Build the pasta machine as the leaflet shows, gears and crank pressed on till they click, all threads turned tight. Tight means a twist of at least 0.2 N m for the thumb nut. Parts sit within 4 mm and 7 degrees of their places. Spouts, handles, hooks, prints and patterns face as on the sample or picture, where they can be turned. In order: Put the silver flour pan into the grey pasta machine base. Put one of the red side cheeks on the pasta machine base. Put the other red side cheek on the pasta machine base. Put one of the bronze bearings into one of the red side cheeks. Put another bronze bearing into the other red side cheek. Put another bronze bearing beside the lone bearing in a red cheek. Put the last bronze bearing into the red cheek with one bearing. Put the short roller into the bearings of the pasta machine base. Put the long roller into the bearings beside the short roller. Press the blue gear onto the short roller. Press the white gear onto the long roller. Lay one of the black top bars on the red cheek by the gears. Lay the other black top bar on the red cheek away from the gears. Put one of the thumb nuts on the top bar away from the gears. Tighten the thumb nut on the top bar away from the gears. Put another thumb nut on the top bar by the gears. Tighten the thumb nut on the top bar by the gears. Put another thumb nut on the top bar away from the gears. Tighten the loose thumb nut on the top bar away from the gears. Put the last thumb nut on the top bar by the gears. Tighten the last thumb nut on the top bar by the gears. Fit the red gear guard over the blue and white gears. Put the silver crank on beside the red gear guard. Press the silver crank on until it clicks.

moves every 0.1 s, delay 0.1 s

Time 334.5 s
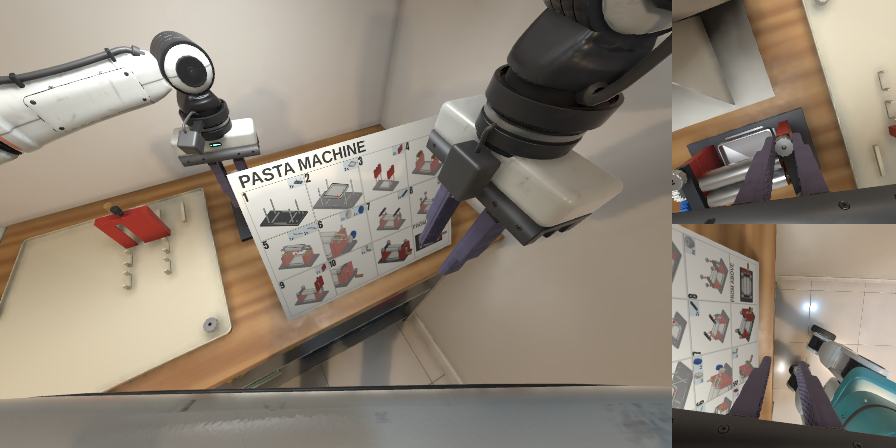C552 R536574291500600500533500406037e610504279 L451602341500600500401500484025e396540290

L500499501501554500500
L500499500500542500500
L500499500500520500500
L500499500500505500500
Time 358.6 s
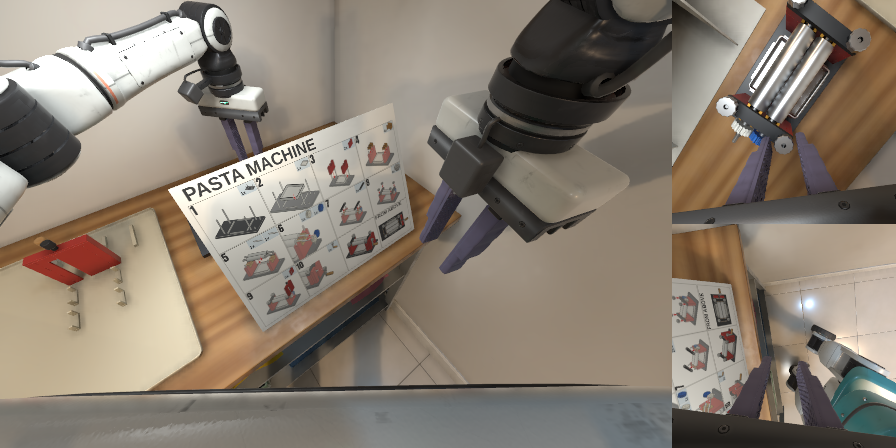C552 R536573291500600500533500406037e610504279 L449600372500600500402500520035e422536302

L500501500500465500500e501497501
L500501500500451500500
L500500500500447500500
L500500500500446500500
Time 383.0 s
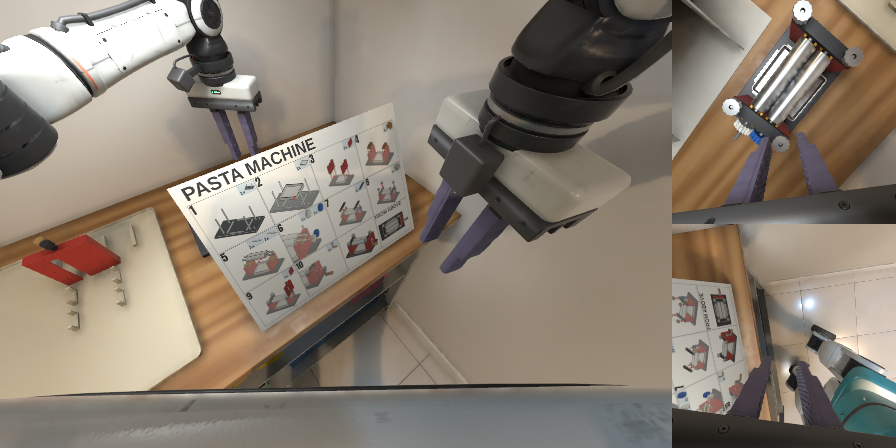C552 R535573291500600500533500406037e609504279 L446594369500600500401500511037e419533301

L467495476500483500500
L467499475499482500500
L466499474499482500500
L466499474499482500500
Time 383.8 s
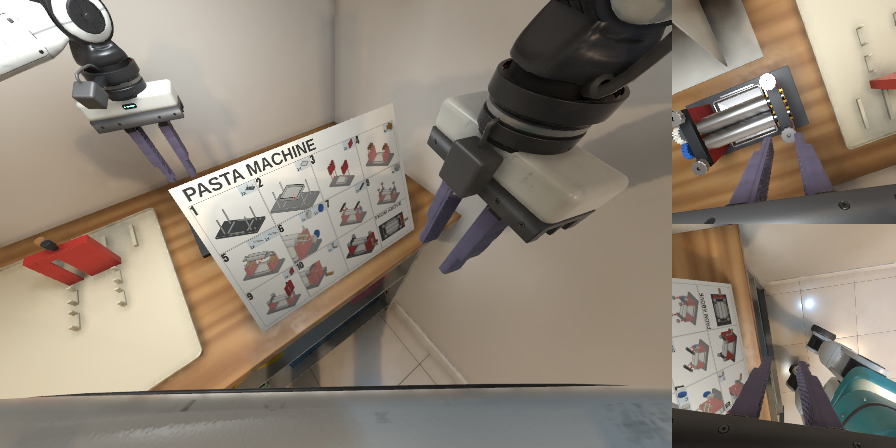C552 R536573291500600500533500406037e610504279 L417591348500600500409500458031e387532281

L466499475499482500500
L466499475499482500500
L466499475499482500500
L466499475499482500500
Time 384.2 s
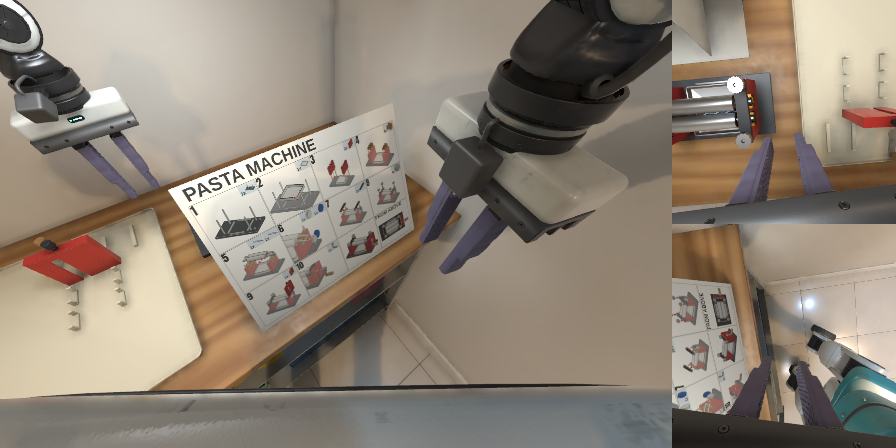C552 R536573291500600500533500406037e610504279 L404590338500600500422500437031e376534269

L466499475500482500500
L466499475500482501500
L466499475499482501500
L466499475499482500500
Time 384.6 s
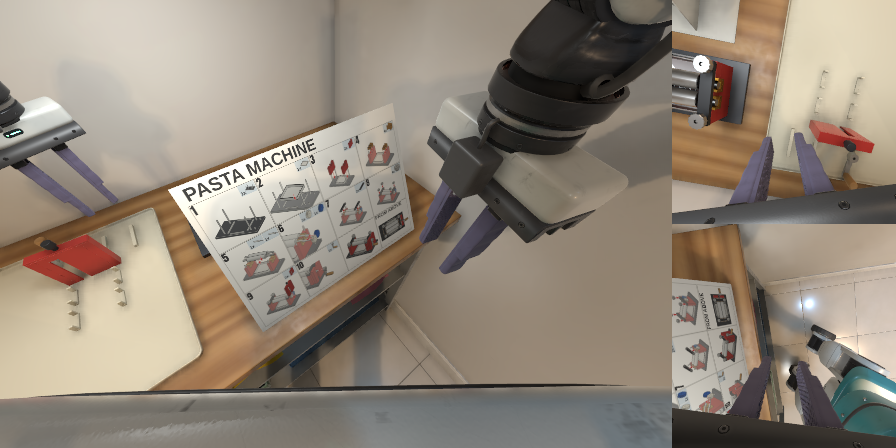C552 R536573291500600500533500406037e610504279 L388590327500600500443500418031e369535255

L466499475500482500500
L467499476500482500500
L470499477499484500500
L477499483499488500500
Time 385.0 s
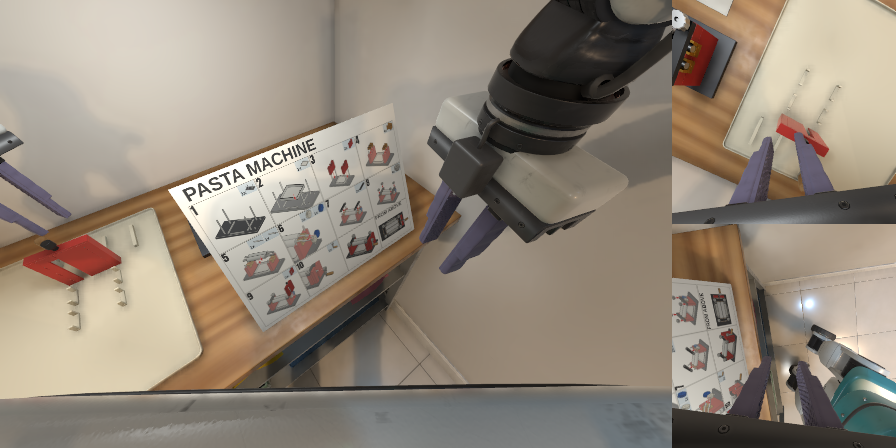C552 R536573291500600500533500406037e610504279 L372589315500600500471500404031e365537242

L485500489500492500500
L493500495
L498500499
hold
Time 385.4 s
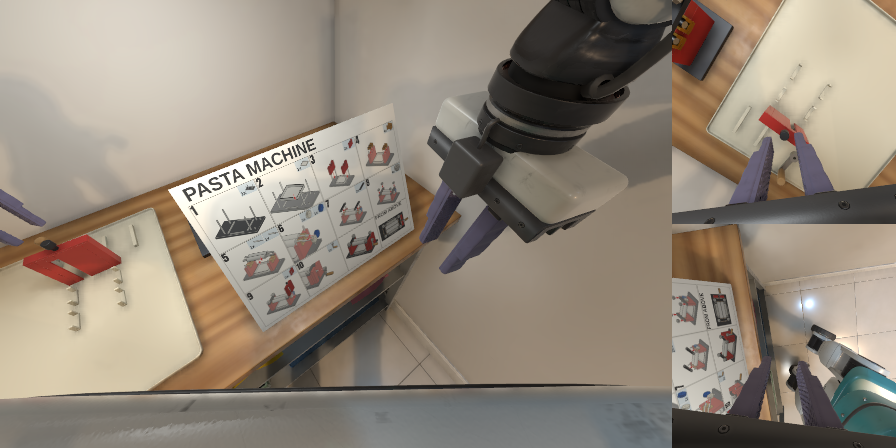C552 R536573291500600500533500406037e610504279 L366589310501600500480500402031e364538237

hold
L499507500
L499515500
L499523499
L500526499
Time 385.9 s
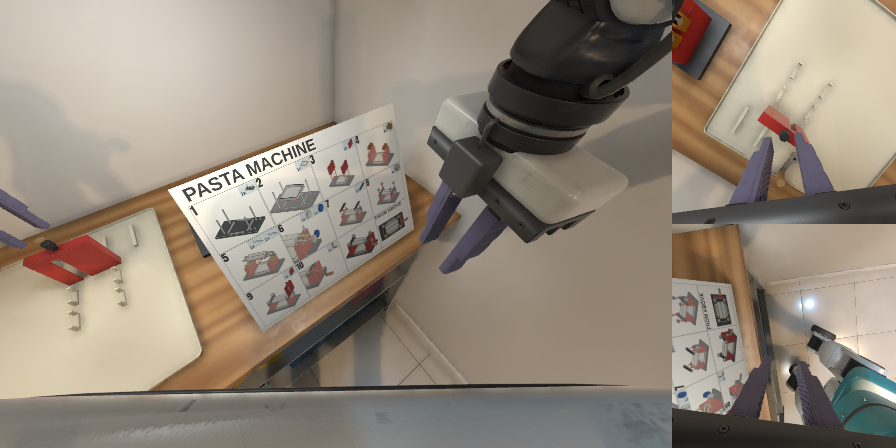C552 R536573291500600500533500406037e610504279 L366593310500600500480500402031e364538237

L500521500
L500514500
L500507500
hold
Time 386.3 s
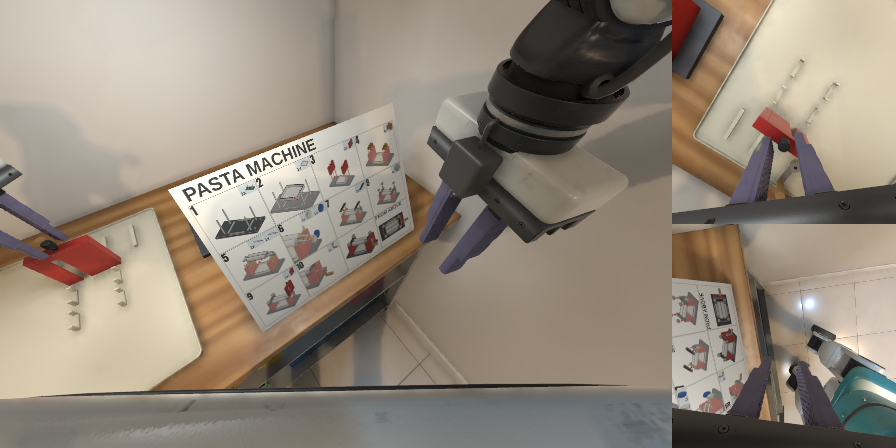C552 R536573291500600500533500406037e610504279 L366602310500600500480500402031e364539235

hold
L501500500500500500469
hold
hold
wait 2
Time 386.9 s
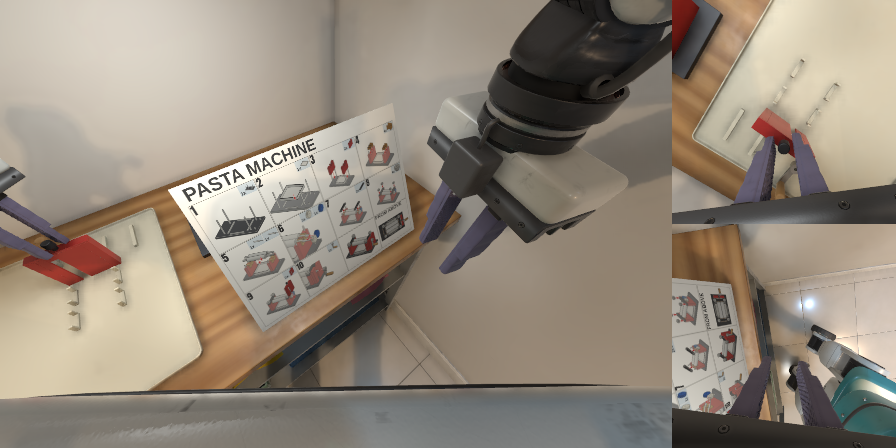C552 R536573291500600500533500406037e610504279 L366602310500600500480500402025e364539235

hold
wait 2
L500492500
L500482501
L502467502500499500500
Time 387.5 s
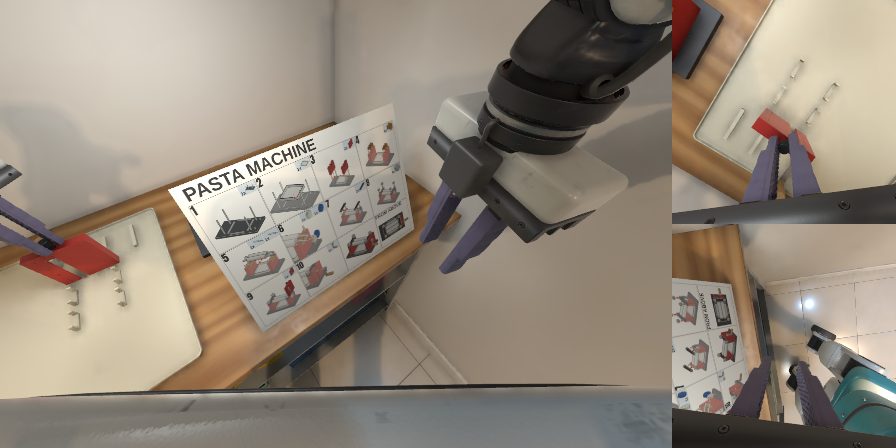C552 R536573291500600500533500406037e610504279 L366601310500600500480500402015e364539235

L506457503500497500500
Re499500500 L515455508500493500500e503490517
L524460514499489500500
L531471519500485500500
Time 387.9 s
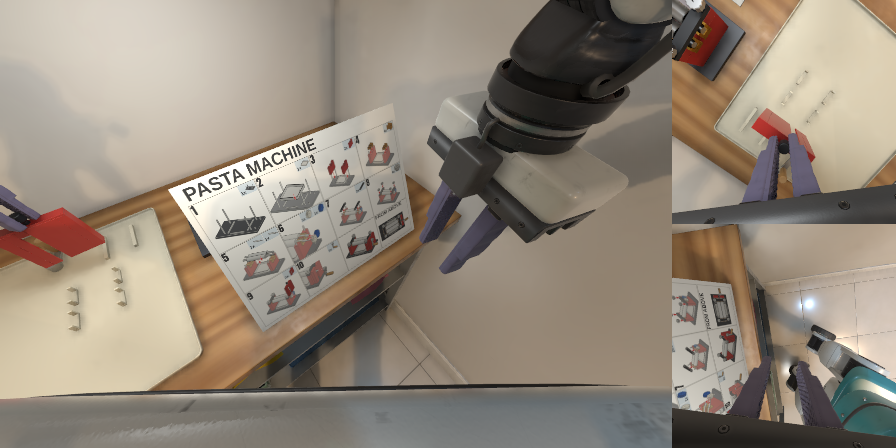C552 R536573291500600500533500406037e610504279 L369584312501600500485500401015e365536240

L535483521500483500500
L537489522500482500500
L538491522500482500500
L537492522500482500500
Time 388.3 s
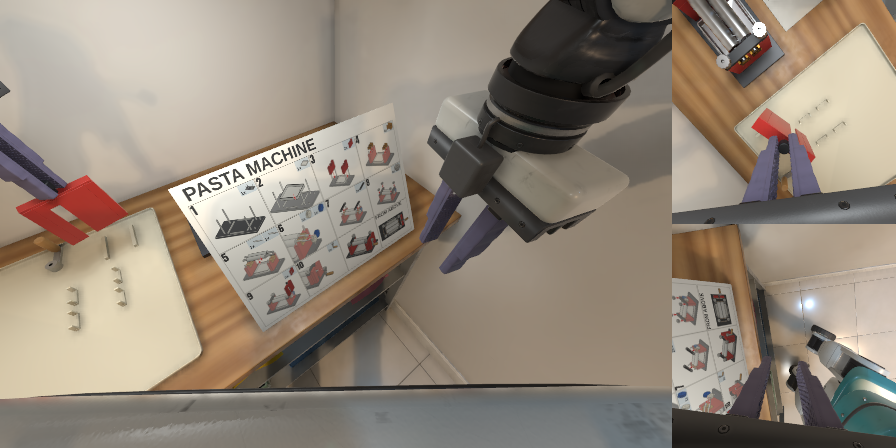C552 R536573291500600500533500406037e610504279 L384575321500600500510500400015e368532252

L537492522500481500500e514489527
L537492522500481499500
L537492522501482500500
L538492522501482500500
